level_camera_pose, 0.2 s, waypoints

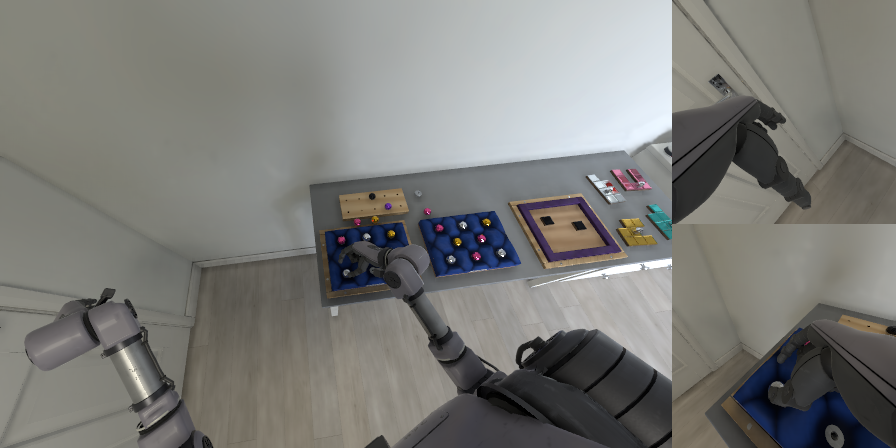R 36 728 216, -52 80 -29, -45 3 89, 22, tips 15 20 125, 23 72 126, 5 43 74, -11 40 66, -27 37 59. L -581 634 69, -5 99 14, 97 9 -24, 96, tips 15 12 123, 26 -105 124, 5 -106 125, -16 -106 122, -40 -102 103. Base. Camera 802, 0 89 45, 100 0 0
R509682304448580471455503589022t500500500i500500500m500500500r500500500l500500500 L355658267495599514597509476096t500500500i500500500m500500500r500500500l500500500 B500500500

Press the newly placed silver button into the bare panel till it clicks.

R508682307446580475455498589022r500501500
